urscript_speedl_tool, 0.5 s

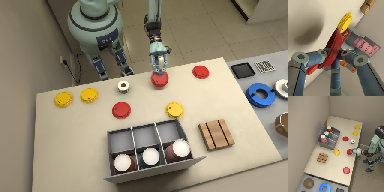R 86 742 547, 14 45 -88, 11 -89 -44, 3, tips 0 -16 145, 5 2 146, -6 3 146. Base. Camera 823, 0 88 48, 100 0 0

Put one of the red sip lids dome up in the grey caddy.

speedl(in_tool([-0.014, 0.157, 0.175, 0.33, -0.08, 0.00]), a=5)
rq_move(254)
set_thumb([0.000, 0.000, 0.000])
set_index([0.000, 0.000, 0.000])
set_middle([0.000, 0.000, 0.000])
set_base([0.000, 0.000, 0.000])
